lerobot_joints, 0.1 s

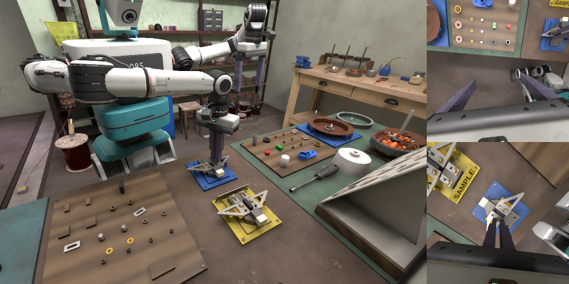R joints 97 -8 -98 71 -81 84 -28, 434 109 43, 0 0 -100, -96 -28 0, 10. L joints 146 83 -113 116 -69 115 -143, 315 401 219, 0 0 -100, 0 -100 0, 128. Torso joints 334. Base. Camera 832 -282 444, -62 59 -52, 68 74 2
{"right_j1.pos": 96.8, "right_j2.pos": -7.8, "right_j3.pos": -98.2, "right_j4.pos": 71.3, "right_j5.pos": -80.6, "right_j6.pos": 83.5, "right_j7.pos": -28.3, "right_grip.pos": 7, "left_j1.pos": 145.5, "left_j2.pos": 82.5, "left_j3.pos": -113.2, "left_j4.pos": 115.9, "left_j5.pos": -68.7, "left_j6.pos": 115.4, "left_j7.pos": -143.2, "left_grip.pos": 100, "t1.pos": 334.0, "forward.pos": 0.0, "left.pos": 0.0, "turn_left.pos": 0.0}

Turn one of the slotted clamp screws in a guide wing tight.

{"right_j1.pos": 96.8, "right_j2.pos": -7.8, "right_j3.pos": -98.2, "right_j4.pos": 71.2, "right_j5.pos": -80.6, "right_j6.pos": 83.6, "right_j7.pos": -28.3, "right_grip.pos": 19, "left_j1.pos": 145.5, "left_j2.pos": 82.5, "left_j3.pos": -113.2, "left_j4.pos": 115.9, "left_j5.pos": -68.7, "left_j6.pos": 115.4, "left_j7.pos": -143.2, "left_grip.pos": 100, "t1.pos": 334.0, "forward.pos": -0.1, "left.pos": -0.1, "turn_left.pos": 0.0}
